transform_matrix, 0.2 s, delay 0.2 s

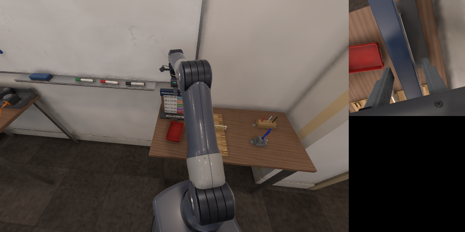R 665 -109 213, 0 0 -100, 91 -42 0, 44. Base. Camera 15 127 772, 62 -22 -75, -33 -94 0
matrix: 0.424 0.906 0.002 0.665 0.906 -0.424 -0.002 -0.109 -0.001 0.003 -1.000 0.213; gripper: 0.044
base: 0.000 0.000 0.000

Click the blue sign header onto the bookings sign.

matrix: 0.424 0.906 0.003 0.665 0.906 -0.424 0.000 -0.108 0.001 0.003 -1.000 0.225
